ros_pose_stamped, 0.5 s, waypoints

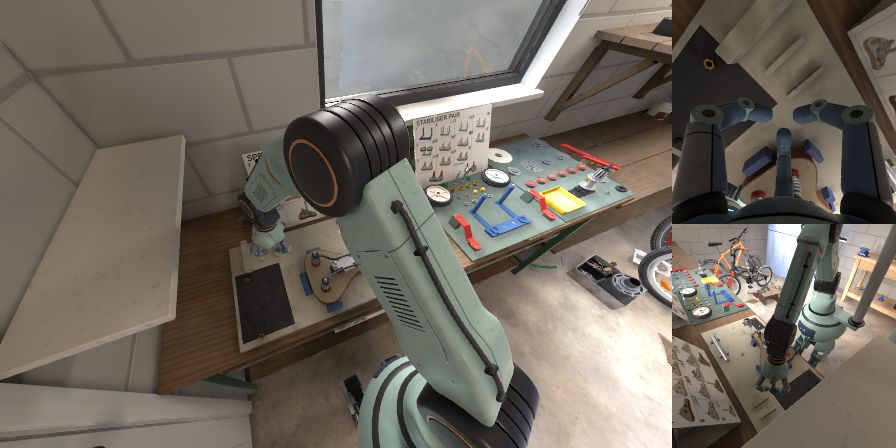R 495 228 87, 14 7 -99, 33 -94 -2, 24, tips 0 -23 133, 17 10 133, -16 9 133. Base. Head -22 51. Camera 43 182 709, 59 -23 -77, -37 -93 0
pose: {position: {x: 0.4950, y: 0.2282, z: 0.0868}, orientation: {x: -0.983, y: -0.166, z: -0.075, w: 0.022}}
gripper: {position: 0.0244}
thumb: {thumb_x: 0.0000, thumb_y: -0.0225, thumb_z: 0.1327}
index: {index_x: 0.0167, index_y: 0.0099, index_z: 0.1326}
middle: {middle_x: -0.0162, middle_y: 0.0094, middle_z: 0.1329}
base: {forward: 0.0000, left: 0.0000, turn_left: 0.000}
head: {pan: -0.376, tilt: 0.886}

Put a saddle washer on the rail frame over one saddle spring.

pose: {position: {x: 0.5128, y: 0.1854, z: 0.0794}, orientation: {x: -0.986, y: -0.159, z: -0.037, w: 0.010}}
gripper: {position: 0.0179}
thumb: {thumb_x: 0.0000, thumb_y: -0.0182, thumb_z: 0.1311}
index: {index_x: 0.0124, index_y: 0.0073, index_z: 0.1303}
middle: {middle_x: -0.0128, middle_y: 0.0069, middle_z: 0.1302}
base: {forward: 0.0003, left: 0.0005, turn_left: 0.000}
head: {pan: -0.375, tilt: 0.886}
